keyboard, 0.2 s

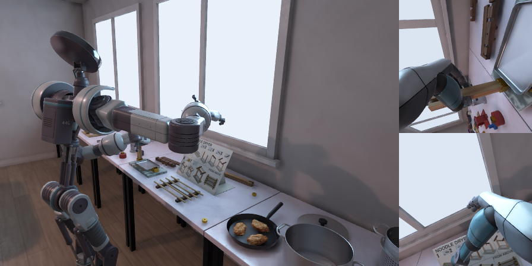R 65 339 1564, -18 56 81, 98 0 21, 119, tips 22 -21 148, 30 137 149, 6 137 151. L -453 605 1895, -54 50 68, -77 2 -63, 24, tips 22 -36 153, 29 -80 155, 5 -80 154. Base. Camera 1577, 1 26 97, 100 -3 0

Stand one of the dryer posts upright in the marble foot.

R> x1 L> d1 f5 w3 k1 x15
